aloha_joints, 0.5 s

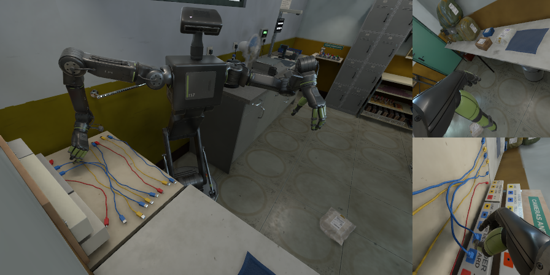R joints 7 107 -110 101 -81 -66 130, 105 -645 82, 29 -65 -71, 91 41 0, 11, tips 16 28 124, 16 66 125, 6 43 68, -10 41 61, -22 40 55. L joints 75 58 -41 106 67 -98 35, 498 314 391, 0 0 -100, -100 0 0, 96, tips 15 12 123, 21 -106 124, 4 -106 125, -13 -107 122, -28 -104 102. Torso joints 453. Base. Camera 948 -364 763, -72 36 -59, 39 92 9
[1.316, 1.021, -0.723, 1.857, 1.172, -1.709, 0.618, 1.00, 0.015, 0.012, 0.123, 0.021, -0.106, 0.124, 0.004, -0.106, 0.125, -0.013, -0.107, 0.122, -0.028, -0.104, 0.102, 0.121, 1.866, -1.920, 1.768, -1.407, -1.158, 2.276, 0.12, 0.016, 0.028, 0.124, 0.016, 0.066, 0.125, 0.006, 0.043, 0.068, -0.010, 0.041, 0.061, -0.022, 0.040, 0.055, 0.453, 0.000, 0.000, 0.000]

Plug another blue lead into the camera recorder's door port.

[1.316, 1.021, -0.723, 1.858, 1.173, -1.709, 0.618, 1.00, 0.015, 0.012, 0.123, 0.021, -0.106, 0.124, 0.004, -0.106, 0.125, -0.013, -0.107, 0.122, -0.028, -0.104, 0.102, 0.180, 1.867, -2.039, 1.980, -1.052, -1.255, 2.173, 0.12, 0.015, 0.028, 0.124, 0.016, 0.065, 0.125, 0.006, 0.043, 0.071, -0.010, 0.041, 0.065, -0.021, 0.040, 0.058, 0.453, 0.000, 0.000, 0.000]
